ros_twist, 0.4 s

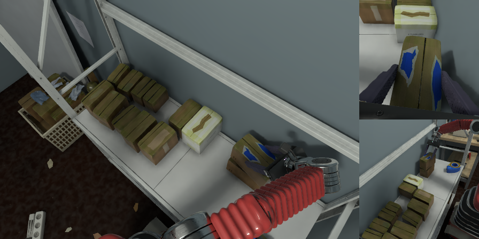R 705 -78 218, 13 62 -77, 98 -19 0, 87. Camera 307 -139 1095, 33 38 -86, 66 -75 -8

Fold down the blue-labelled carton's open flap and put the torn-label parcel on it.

twist: {linear: {x: -0.001, y: 0.002, z: -0.003}, angular: {x: 0.00, y: 0.00, z: 0.00}}
gripper: {position: 0.105}
